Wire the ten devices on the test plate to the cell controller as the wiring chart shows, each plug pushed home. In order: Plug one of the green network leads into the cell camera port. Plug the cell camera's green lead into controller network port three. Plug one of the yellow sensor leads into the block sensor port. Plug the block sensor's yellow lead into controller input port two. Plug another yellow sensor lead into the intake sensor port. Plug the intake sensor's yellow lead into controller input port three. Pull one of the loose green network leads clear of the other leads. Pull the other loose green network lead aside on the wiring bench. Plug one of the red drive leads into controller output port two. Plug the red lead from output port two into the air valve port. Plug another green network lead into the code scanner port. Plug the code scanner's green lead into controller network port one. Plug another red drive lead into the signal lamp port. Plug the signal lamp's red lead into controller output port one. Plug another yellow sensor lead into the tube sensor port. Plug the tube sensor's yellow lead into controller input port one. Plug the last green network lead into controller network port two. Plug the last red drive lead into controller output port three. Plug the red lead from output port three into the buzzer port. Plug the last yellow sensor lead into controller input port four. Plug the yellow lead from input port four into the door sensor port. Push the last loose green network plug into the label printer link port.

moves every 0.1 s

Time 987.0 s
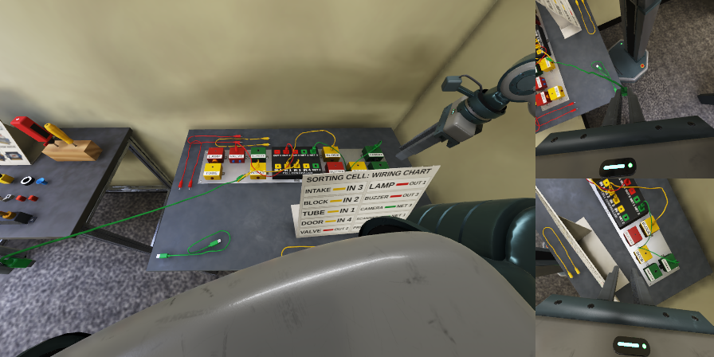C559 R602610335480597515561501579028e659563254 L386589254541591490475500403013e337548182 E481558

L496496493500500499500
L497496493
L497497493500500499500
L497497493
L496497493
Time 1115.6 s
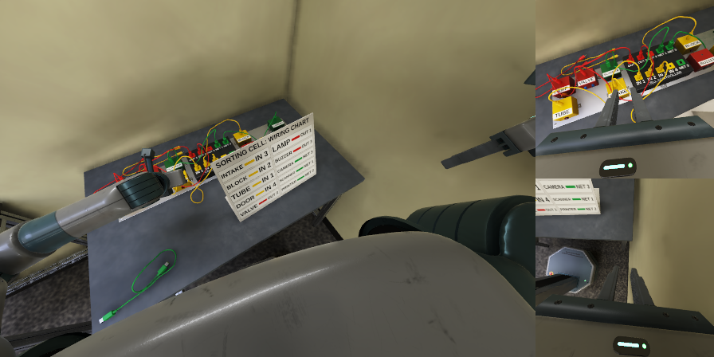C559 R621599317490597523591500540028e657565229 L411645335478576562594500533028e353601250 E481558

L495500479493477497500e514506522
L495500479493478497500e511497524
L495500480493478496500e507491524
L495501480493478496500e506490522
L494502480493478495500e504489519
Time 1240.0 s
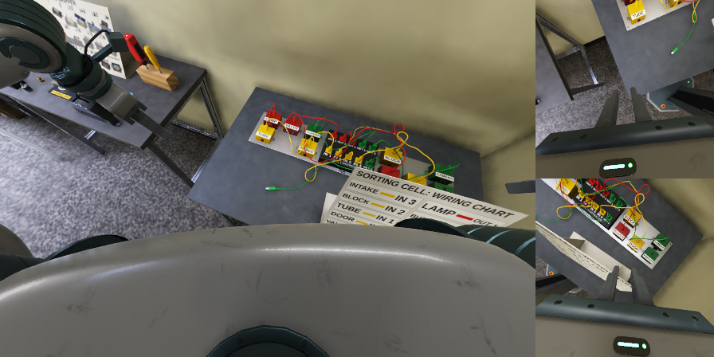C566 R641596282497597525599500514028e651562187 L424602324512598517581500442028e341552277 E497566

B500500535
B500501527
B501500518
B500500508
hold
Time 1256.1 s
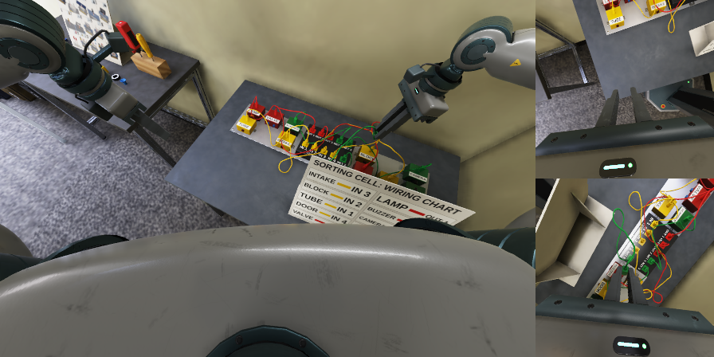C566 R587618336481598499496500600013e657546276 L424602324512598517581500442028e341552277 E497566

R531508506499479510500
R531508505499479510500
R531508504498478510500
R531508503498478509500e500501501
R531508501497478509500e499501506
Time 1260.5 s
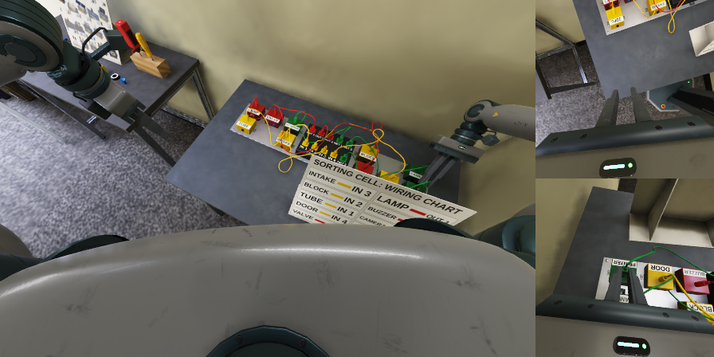C566 R647660309471578444411500546013e656560277 L424601324511598517581500442028e341551277 E497566

R500516499
R500518499
R500516498
R500514498
hold
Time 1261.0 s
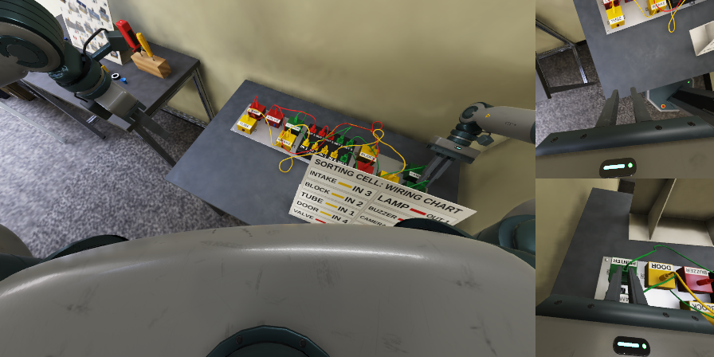C566 R648662310470576442411500546013e655562281 L424601324512598517581500442028e342551277 E497566

hold
R499512496
R499511496
R499510496
hold
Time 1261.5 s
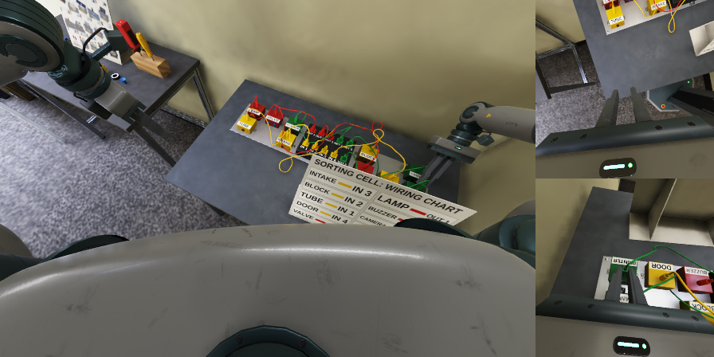C566 R648662310471576443411500546013e656562280 L424601324512598517581500442028e342551277 E497566

hold
R499500496
R499492496
R500490496
hold
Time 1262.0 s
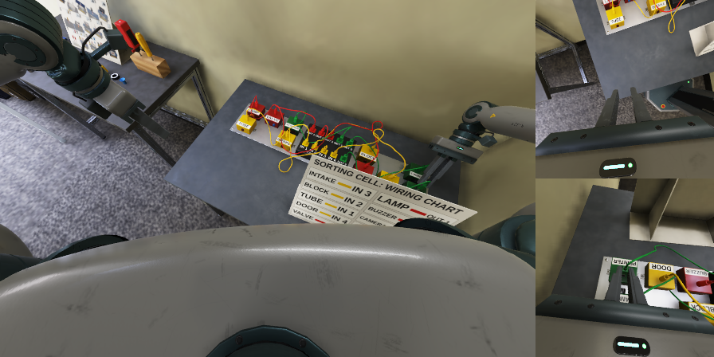C566 R647660309471578444411500546013e656560276 L424601324511598517581500442028e341551277 E497566

hold
hold
hold
hold
hold
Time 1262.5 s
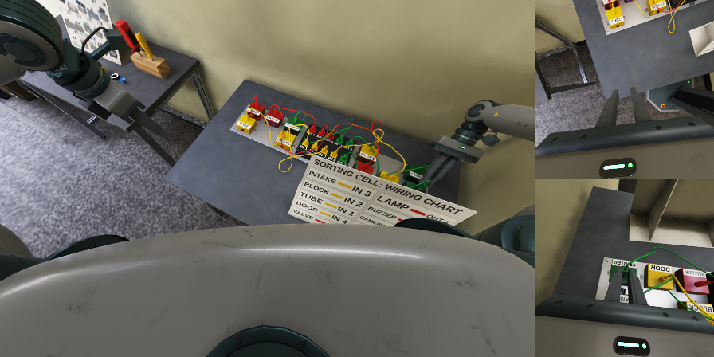C566 R647659309471578444411500546013e656560276 L424601324511598517581500442028e341551277 E497566

hold
R500500499503499499500
R500501500505499497500
R500502500505499497500
R500503500
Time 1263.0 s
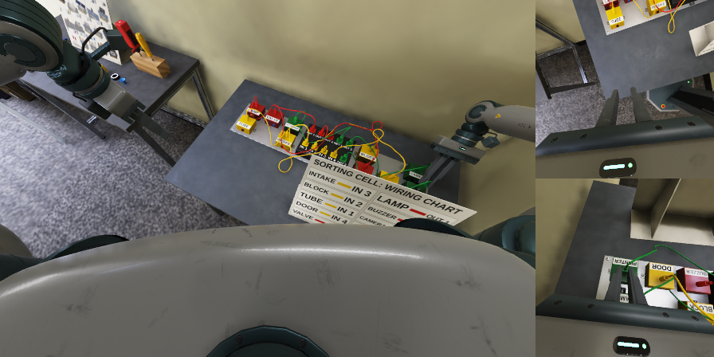C566 R647660309474581447411500545013e657559274 L424601324511598517581500442028e341551277 E497566

R500502500
hold
hold
hold
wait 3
R499500499
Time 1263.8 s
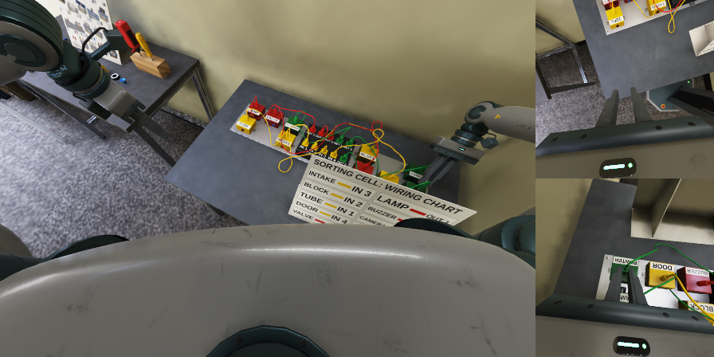C566 R647661309474581448411500545013e657559274 L424601324511598517581500442028e341551277 E497566

R499502499
R499503499
R499504499
R499504499
R499504498
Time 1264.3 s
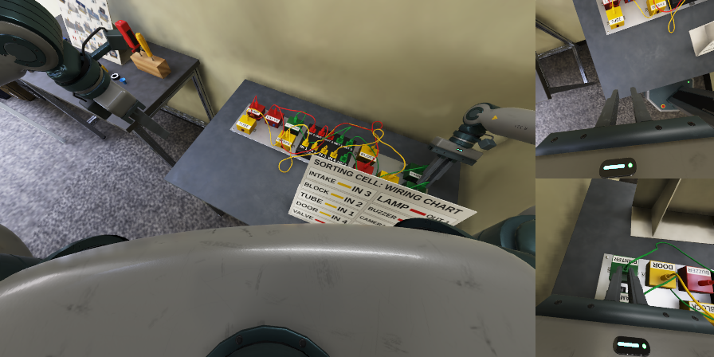C566 R647662309474581448411500545013e657560274 L424601324511598517581500442028e341551277 E497566

R499504498
hold
R500502498
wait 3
R500501498
R500504498
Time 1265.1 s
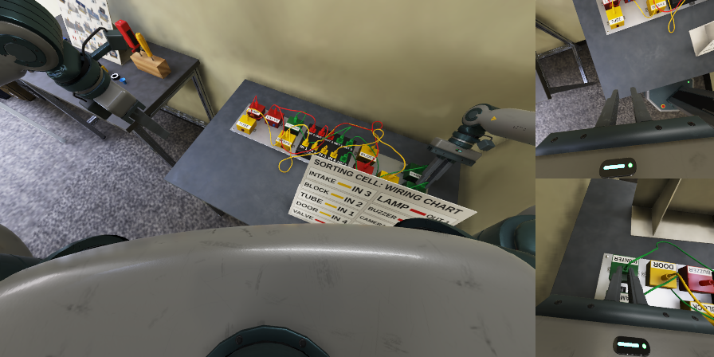C566 R647663309474581448411500545013e657560274 L424601324511598517581500442028e341551277 E497566

R500506498
R500506498
R500506498
R500506498
R500507498
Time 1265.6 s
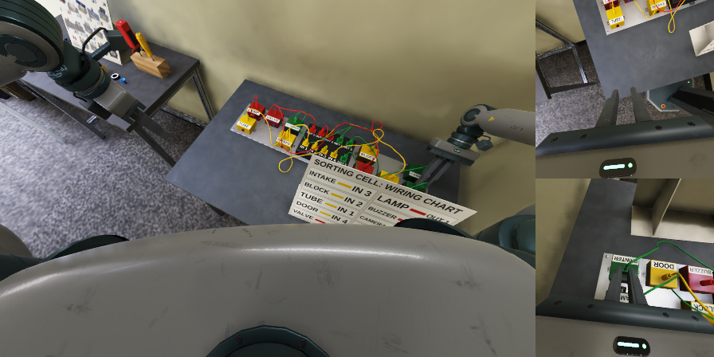C566 R648664310473581447411500545013e657561276 L424601324512598517581500442028e341551277 E497566

R500507498
hold
R500504498
hold
hold
R500501498
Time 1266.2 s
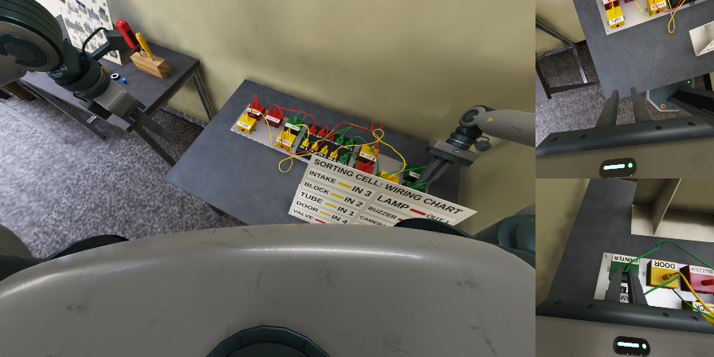C566 R648665310474581447411500545013e657561276 L424601324512598517581500442028e341551277 E497566

R500498498
hold
hold
hold
hold
R500497498500500500500
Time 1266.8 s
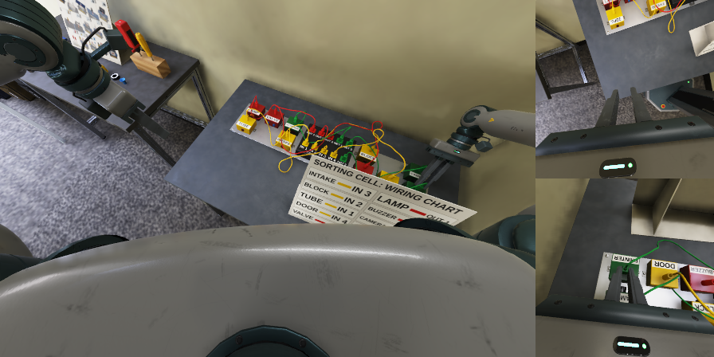C566 R647664309474581448411500545013e657560275 L424601324511598517581500442028e341551277 E497566

R499496499
hold
hold
hold
hold
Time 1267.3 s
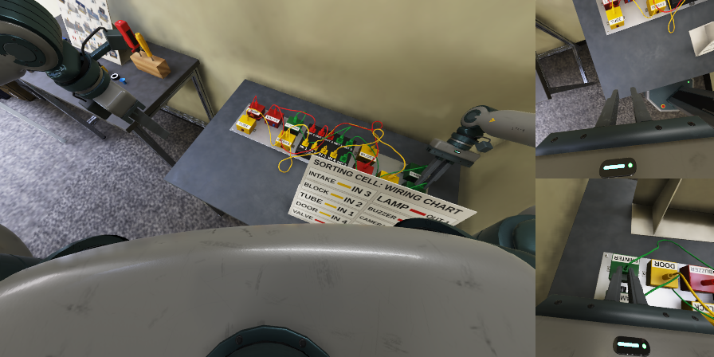C566 R647664309473582449411499545013e657560274 L424601324511598517581500442028e341551276 E497566

R500497499499500500515
R500495499
R502484504
R503470510500501499500
R503454517500504499500e501484500
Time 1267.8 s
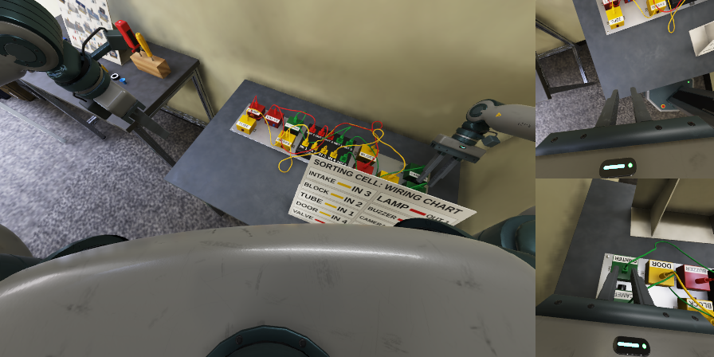C566 R648658311473581448411500546028e657559274 L424601324511598517581500442028e341551277 E497566

R499445521500508500500
R492443525500514500500
R484445527500518500500
R475450530501521499500
R467454532501523499500
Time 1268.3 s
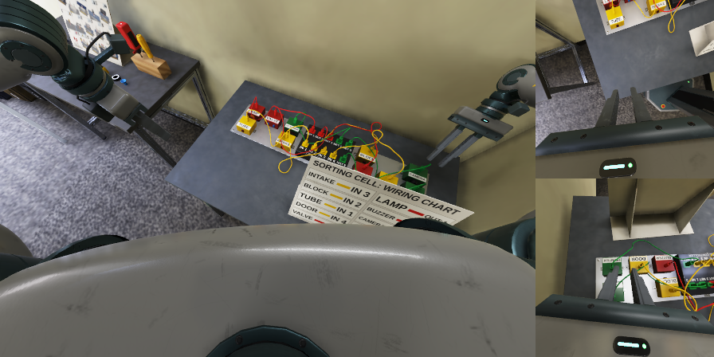C566 R643637323463582456424500565028e658554272 L424603324511598517581500442028e341552276 E497566

R461460532500523500500
R458464532500522500500
R459469529500518500500
R464474525500513500500
R476483516
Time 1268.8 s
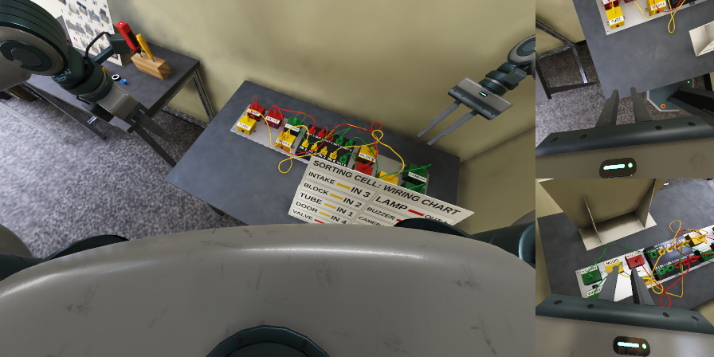C566 R627624336454583468444501583028e658551273 L424602324511598517581500442028e341552276 E497566

R487491507
R495496501501502501500
R499498499501501501500
hold
hold
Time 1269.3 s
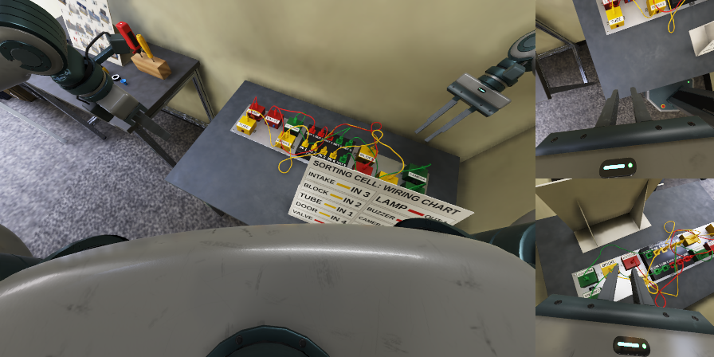C566 R625622337452582469446500584028e658551274 L424602324511598517581500442028e341552277 E497566

hold
hold
hold
hold
hold
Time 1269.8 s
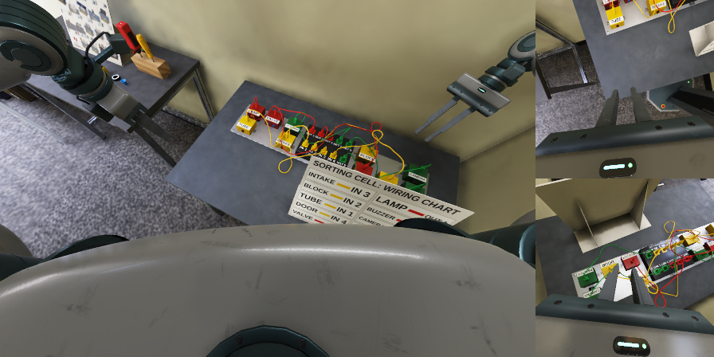C566 R625622337452582469446500584028e658551274 L424602324511598517581500442028e341552276 E497566

R499499499
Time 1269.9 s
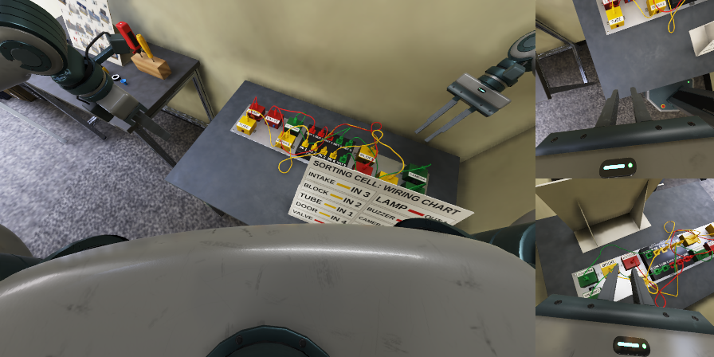C566 R625622337452582469446500584028e658551274 L424602324511598517581500442028e341552276 E497566

done
